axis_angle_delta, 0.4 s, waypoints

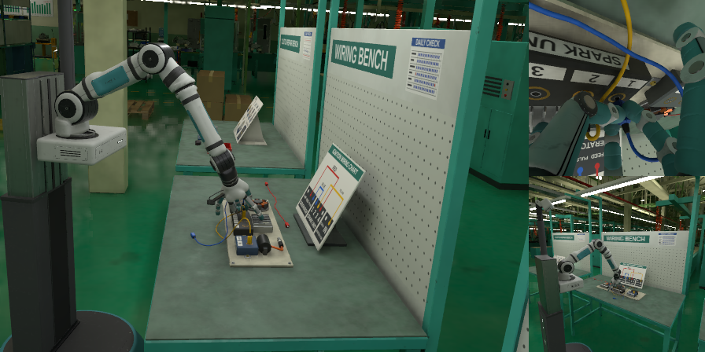R 662 62 881, 24 49 -84, 20 82 53, 2, tips 0 1 137, 89 -29 145, 12 5 144, -12 6 144, -89 -29 145. Base. Camera 895 -1758 1531, -8 96 -27, 99 10 6

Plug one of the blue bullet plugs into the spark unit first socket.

position: 0.1 -0.1 0.0; rotation: -0.86 0.50 -0.07 6.8; gripper: 2.9; thumb: 0.0 -2.7 0.9; index: 1.8 -0.6 -1.0; middle: 0.6 1.4 0.2; ring: -0.6 1.4 0.2; little: -1.9 -0.6 -1.2
base: 0.0 0.0 0.0
